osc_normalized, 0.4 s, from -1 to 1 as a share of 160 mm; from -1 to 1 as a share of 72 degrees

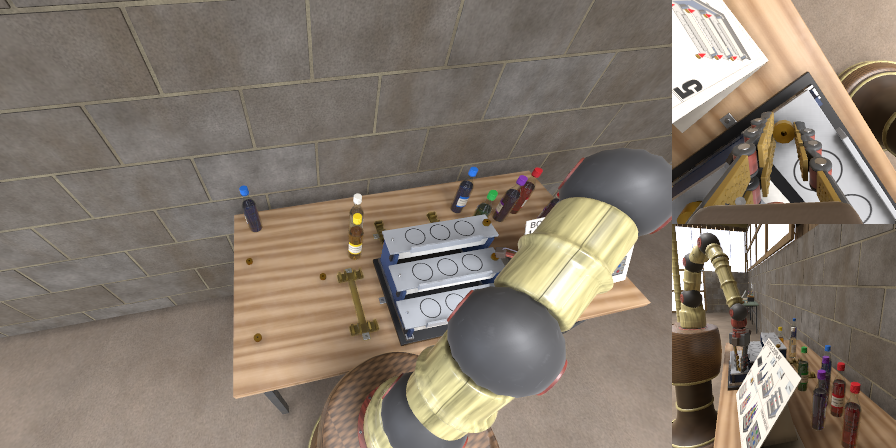R 162 -529 850, 1 0 -100, -62 78 0, 22. Base. Camera 41 146 1716, 55 -31 -77, -50 -87 0

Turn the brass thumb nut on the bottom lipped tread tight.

[0.007, 0.001, -0.001, -0.004, 0.005, -0.718, 0.82, 0.000, 0.000, 0.000]
